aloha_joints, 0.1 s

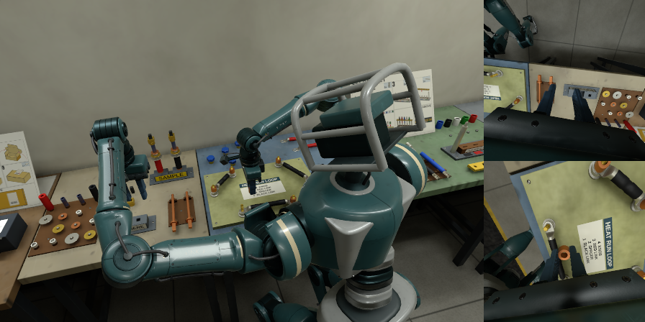R joints 118 -1 -104 95 -62 75 18, 352 86 109, 0 -1 -100, 94 -34 0, 21. L joints 153 72 -124 92 109 -116 -7, 371 449 267, -1 0 -100, 43 90 -1, 33. Torso joints 270. Base. Camera -287 474 822, 69 -38 -62, -52 -85 -6
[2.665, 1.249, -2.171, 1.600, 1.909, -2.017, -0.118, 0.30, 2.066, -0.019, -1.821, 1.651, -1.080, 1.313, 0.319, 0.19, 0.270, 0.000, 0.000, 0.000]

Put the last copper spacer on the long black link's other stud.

[2.665, 1.248, -2.170, 1.600, 1.910, -2.017, -0.118, 0.30, 2.054, -0.136, -1.798, 1.551, -1.071, 1.316, 0.353, 0.10, 0.270, 0.000, 0.000, 0.000]
